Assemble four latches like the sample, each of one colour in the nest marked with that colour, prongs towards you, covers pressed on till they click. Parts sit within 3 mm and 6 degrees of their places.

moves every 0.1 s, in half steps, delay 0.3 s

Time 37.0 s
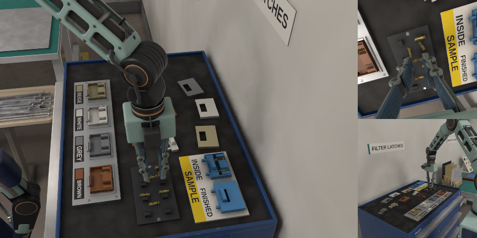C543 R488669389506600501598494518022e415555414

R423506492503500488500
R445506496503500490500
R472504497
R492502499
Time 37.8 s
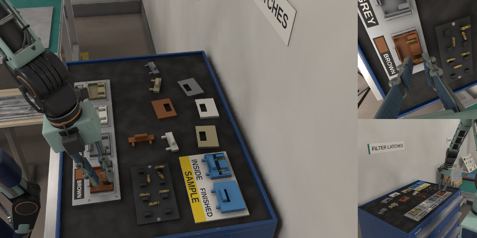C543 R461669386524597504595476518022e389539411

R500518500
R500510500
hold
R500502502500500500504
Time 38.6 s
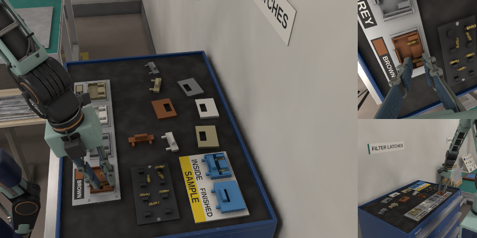C543 R461673386523597504596476517025e391540410

R502500500
R504500500
R504500500
hold
hold
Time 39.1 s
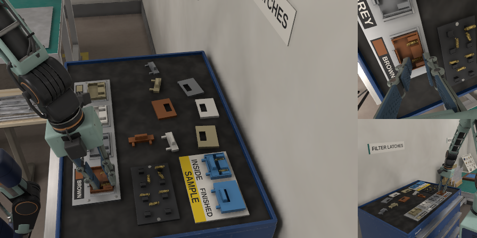C543 R461673386523597504596476517026e391540410

hold
R496486500
R496472498500500500505
R510472497500500504500
R532482497499500510500
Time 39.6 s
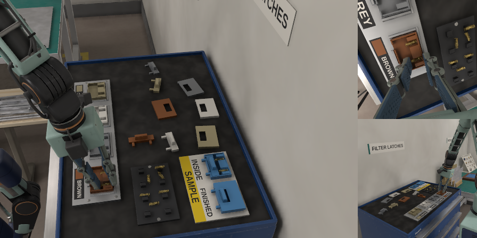C543 R462673386523597504596476517026e392541410

R558494496497500512500
R578498494498500514500
R584500491498502514500
R586502491498502514500
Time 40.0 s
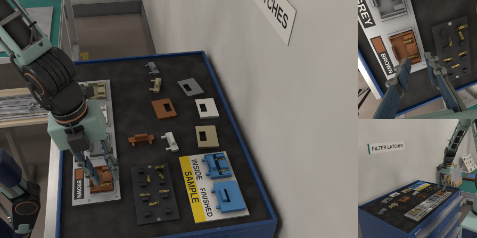C543 R464668386520598504596479517031e392540412

R582502493496500515500
R576502494495500513500
R560514496497500510500
R540522496499500506500
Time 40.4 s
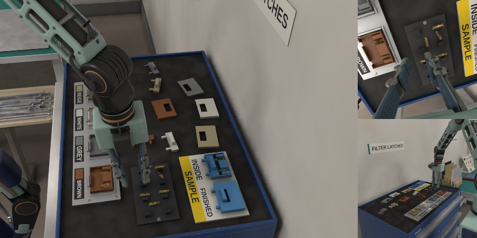C543 R481667384509600502598491516031e407549411

R520518498498500502500
hold
R500500500
hold
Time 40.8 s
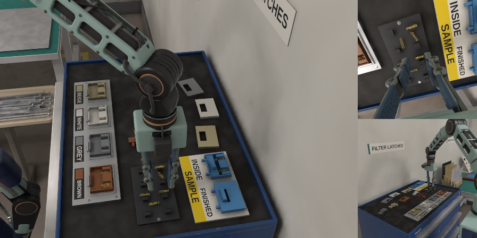C543 R494670383500600500599500517031e421561410

hold
hold
R500504500
R502510500
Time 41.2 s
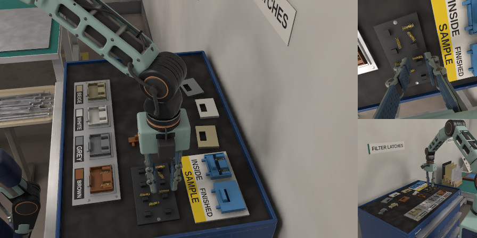C543 R495671383500600499599500517031e421562410

R500516500
R500516500
R500510500
R500506500
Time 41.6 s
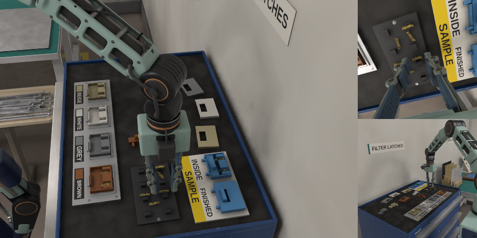C543 R495672383500600499599500517031e422562410

hold
R500500500500500500489
hold
hold
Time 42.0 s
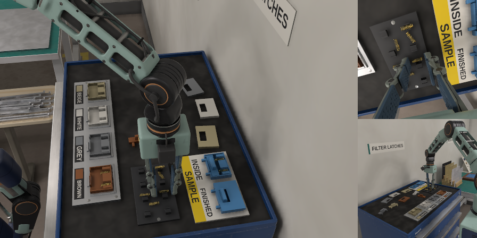C543 R495675383500600500599500517031e422563410

hold
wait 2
R500488500
R498474502
R485472514502500498500e479472514
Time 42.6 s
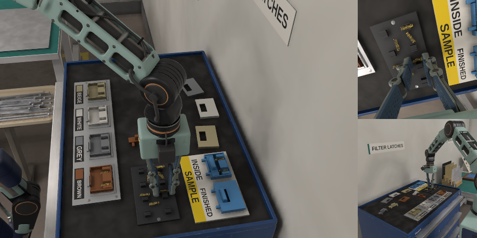C543 R495674383500600500599500517022e422563410

R467478530503498494500
R447486552503498490500
R429492568501500490500
R422496575501500490500
